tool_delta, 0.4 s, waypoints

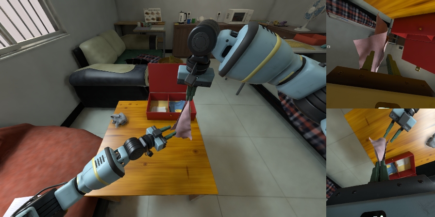R 106 278 342, 0 100 7, -98 -1 18, 2. L 43 489 323, 80 20 56, -57 0 82, 35. Base. Head 0 45. Camera 1232, 0 71 71, 100 0 0

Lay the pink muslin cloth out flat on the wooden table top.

R500500500500500500501 L500500508500500500500 B500500500 E501500
